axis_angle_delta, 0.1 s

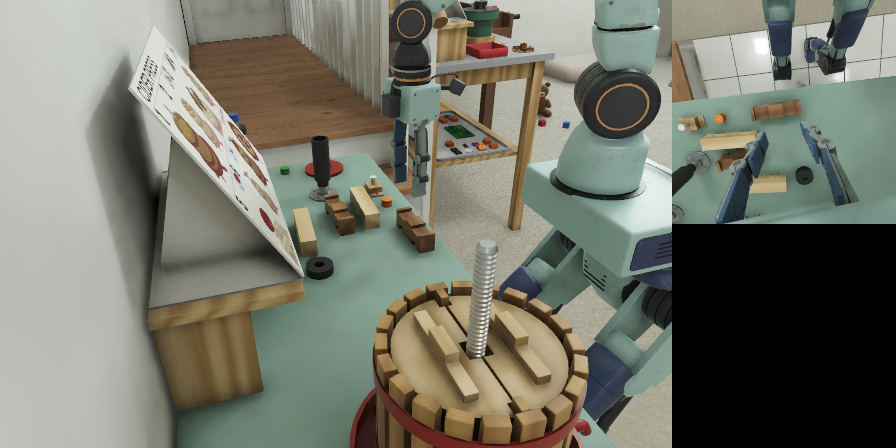R 314 -151 904, 1 0 -100, -14 99 0, 58. Base. Camera 649 666 1317, -19 -84 -50, -97 25 -5

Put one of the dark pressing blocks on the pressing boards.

position: -1.3 -1.4 -1.0; rotation: -0.14 0.05 -0.99 5.0
